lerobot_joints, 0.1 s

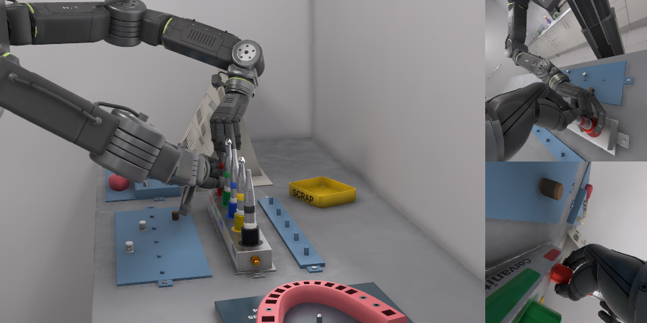R joints 60 11 -99 79 -22 -12 14, 542 164 54, 84 35 -41, -38 93 0, 23, tips 13 23 104, 20 60 105, 5 58 105, -8 34 54, -18 33 48. L joints 91 31 -111 62 138 -80 -108, 541 163 132, 0 -1 -100, 61 79 -1, 0, tips 26 -36 102, 17 -51 107, 3 -41 103, -10 -40 102, -24 -42 92. Torso joints 808. Base. Camera 329 -1433 514, 15 96 -25, 99 -16 -3
{"right_j1.pos": 60.1, "right_j2.pos": 11.0, "right_j3.pos": -98.8, "right_j4.pos": 78.9, "right_j5.pos": -22.3, "right_j6.pos": -12.3, "right_j7.pos": 13.8, "right_grip.pos": 29, "right_thumb_x.pos": 12.6, "right_thumb_y.pos": 22.9, "right_thumb_z.pos": 104.2, "right_index_x.pos": 20.2, "right_index_y.pos": 59.5, "right_index_z.pos": 105.3, "right_middle_x.pos": 4.9, "right_middle_y.pos": 57.8, "right_middle_z.pos": 104.8, "right_ring_x.pos": -8.1, "right_ring_y.pos": 33.9, "right_ring_z.pos": 53.7, "right_little_x.pos": -17.7, "right_little_y.pos": 33.3, "right_little_z.pos": 48.2, "left_j1.pos": 90.7, "left_j2.pos": 31.0, "left_j3.pos": -111.1, "left_j4.pos": 62.3, "left_j5.pos": 137.9, "left_j6.pos": -80.1, "left_j7.pos": -107.7, "left_grip.pos": 0, "left_thumb_x.pos": 26.0, "left_thumb_y.pos": -36.2, "left_thumb_z.pos": 101.8, "left_index_x.pos": 17.3, "left_index_y.pos": -50.5, "left_index_z.pos": 107.1, "left_middle_x.pos": 3.4, "left_middle_y.pos": -41.1, "left_middle_z.pos": 102.8, "left_ring_x.pos": -10.3, "left_ring_y.pos": -40.0, "left_ring_z.pos": 102.2, "left_little_x.pos": -23.6, "left_little_y.pos": -41.6, "left_little_z.pos": 91.9, "t1.pos": 808.0, "forward.pos": 0.0, "left.pos": 0.0, "turn_left.pos": 0.0}

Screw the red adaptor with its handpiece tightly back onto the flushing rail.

{"right_j1.pos": 60.1, "right_j2.pos": 11.2, "right_j3.pos": -98.9, "right_j4.pos": 79.4, "right_j5.pos": -22.2, "right_j6.pos": -12.7, "right_j7.pos": 13.8, "right_grip.pos": 9, "right_thumb_x.pos": 17.6, "right_thumb_y.pos": 60.9, "right_thumb_z.pos": 84.2, "right_index_x.pos": 17.2, "right_index_y.pos": 37.5, "right_index_z.pos": 97.2, "right_middle_x.pos": 3.9, "right_middle_y.pos": 38.8, "right_middle_z.pos": 95.8, "right_ring_x.pos": -8.2, "right_ring_y.pos": 33.9, "right_ring_z.pos": 52.4, "right_little_x.pos": -17.6, "right_little_y.pos": 33.3, "right_little_z.pos": 46.7, "left_j1.pos": 91.1, "left_j2.pos": 31.3, "left_j3.pos": -111.2, "left_j4.pos": 63.0, "left_j5.pos": 137.8, "left_j6.pos": -80.0, "left_j7.pos": -107.1, "left_grip.pos": 0, "left_thumb_x.pos": 16.0, "left_thumb_y.pos": -38.2, "left_thumb_z.pos": 100.8, "left_index_x.pos": 17.3, "left_index_y.pos": -42.5, "left_index_z.pos": 104.1, "left_middle_x.pos": 3.4, "left_middle_y.pos": -49.1, "left_middle_z.pos": 104.8, "left_ring_x.pos": -11.3, "left_ring_y.pos": -48.0, "left_ring_z.pos": 103.2, "left_little_x.pos": -25.6, "left_little_y.pos": -48.5, "left_little_z.pos": 93.9, "t1.pos": 808.3, "forward.pos": 0.0, "left.pos": 0.1, "turn_left.pos": 0.0}
